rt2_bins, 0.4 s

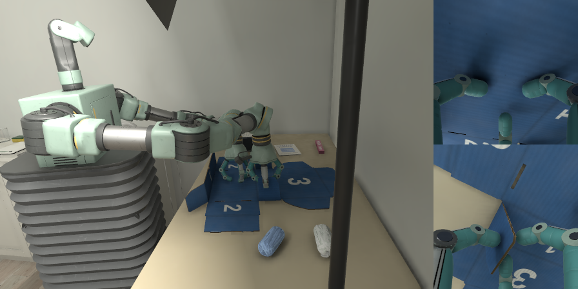R 614 -44 836, 6 2 -100, 14 99 3, 27, tips 0 -16 132, 19 12 132, -22 13 133. L 528 90 786, 0 -22 -98, 76 63 -14, 46, tips 0 30 131, 28 -16 133, -26 -16 132. Base. Camera 477 -876 1273, -2 95 -32, 100 -1 -9

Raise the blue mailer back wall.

0 127 125 130 126 126 133 211 128 132 128 128 128 128 128 128 128 128 128 128 128 128 128 149 128 128 128 127 128 128 128 128 128 128 128 128
